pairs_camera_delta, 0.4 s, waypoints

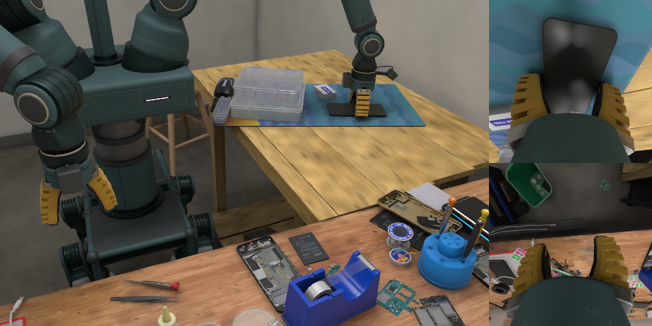R -267 74 687, 0 84 54, 91 -23 35, 62. L 337 -162 1254, -1 84 54, -5 54 -84, 71. Camera 566, 0 -84 -55

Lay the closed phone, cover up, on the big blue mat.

R: position x=+0 y=+0 z=+0 rotation rx=-0.1 ry=-0.4 rz=-0.2 grip=-1 | L: position x=+0 y=-53 z=-35 rotation rx=-0.2 ry=+0.1 rz=+0.0 grip=-1
